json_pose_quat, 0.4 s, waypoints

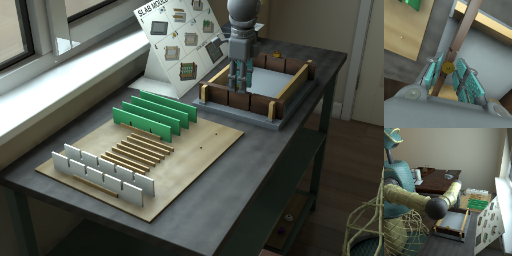R 619 -44 102, -1 0 -100, -18 -98 1, 34. Camera 451 1269 754, 20 -83 -52, -97 -23 0
{"arm": {"position": [0.619, -0.044, 0.102], "rotation": [0.002, 0.996, -0.092, -0.003], "gripper": 0.034}}

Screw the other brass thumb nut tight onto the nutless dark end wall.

{"arm": {"position": [0.618, -0.044, 0.103], "rotation": [0.000, 0.950, 0.311, -0.006], "gripper": 0.030}}
